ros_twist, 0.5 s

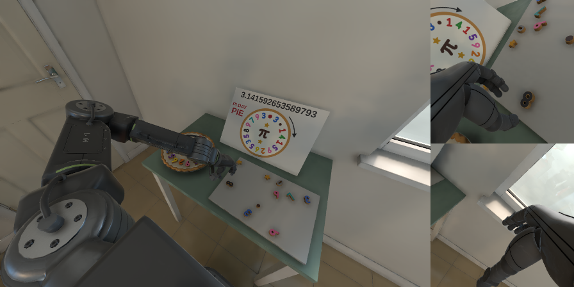R 522 -318 328, 0 0 -100, 100 0 0, 81, tips 13 -10 103, 18 89 104, 3 90 105, -11 90 102, -24 88 86. L 436 211 75, 0 1 -100, -89 45 1, 37, tips 13 -15 105, 20 -64 106, 5 -64 106, -8 -34 55, -18 -32 50. Base. Camera 121 46 587, 59 41 -69, 57 -82 0

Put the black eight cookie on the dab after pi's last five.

right_twist: {linear: {x: -0.001, y: 0.000, z: 0.000}, angular: {x: 0.00, y: 0.00, z: 0.00}}
right_gripper: {position: 0.081}
right_thumb: {thumb_x: 0.000, thumb_y: 0.000, thumb_z: 0.000}
right_index: {index_x: 0.000, index_y: 0.000, index_z: 0.000}
right_middle: {middle_x: 0.000, middle_y: 0.000, middle_z: 0.000}
right_ring: {ring_x: 0.000, ring_y: 0.000, ring_z: 0.000}
right_little: {little_x: 0.000, little_y: 0.000, little_z: 0.000}
left_twist: {linear: {x: 0.003, y: -0.030, z: -0.042}, angular: {x: 0.00, y: 0.00, z: -0.02}}
left_gripper: {position: 0.037}
left_thumb: {thumb_x: 0.000, thumb_y: 0.000, thumb_z: 0.000}
left_index: {index_x: 0.000, index_y: 0.000, index_z: 0.000}
left_middle: {middle_x: 0.000, middle_y: 0.000, middle_z: 0.000}
left_ring: {ring_x: 0.000, ring_y: 0.000, ring_z: 0.000}
left_little: {little_x: 0.000, little_y: 0.000, little_z: 0.000}
cmd_vel: {linear: {x: 0.000, y: 0.000}, angular: {z: 0.000}}
